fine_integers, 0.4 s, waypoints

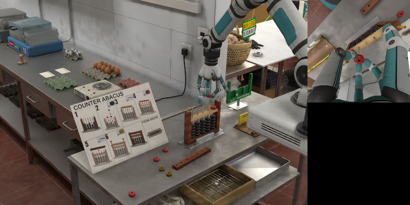R 623 -72 225, 0 0 -100, 100 3 0, 23, tips 0 -19 145, 89 -29 145, 12 16 146, -11 15 145, -95 -30 143. Base. Camera -635 1212 987, 73 -55 -41, -61 -79 0
62284,-7175,22515,-21879,-22489,-20,2291,0,-1935,14525,8913,-2882,14474,1178,1623,14567,-1104,1540,14506,-9503,-3048,14322,0,0,0

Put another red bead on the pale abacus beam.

62314,-7256,18640,-21879,-22475,-11,813,0,-1735,14425,8923,-2878,14467,1079,1423,14467,-1004,1440,14406,-9603,-3148,14222,-32,-3,0
